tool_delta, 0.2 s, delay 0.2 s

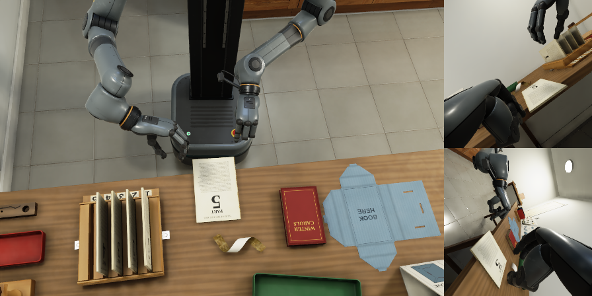R -85 964 424, 30 82 -48, 95 -27 15, 36, tips 17 21 123, 26 73 124, 6 73 125, -15 73 121. L 108 1072 521, -8 86 -51, -3 51 86, 0, tips 23 -43 81, 23 -46 124, 6 -44 75, -13 -40 67. Base. Camera 1975, 5 91 41, 100 -5 0

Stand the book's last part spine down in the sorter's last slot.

R546525524481502514499t500500500i500500500m500500500r500500500 L500500500t500499499i500499500m500500500r500500500 B500500500
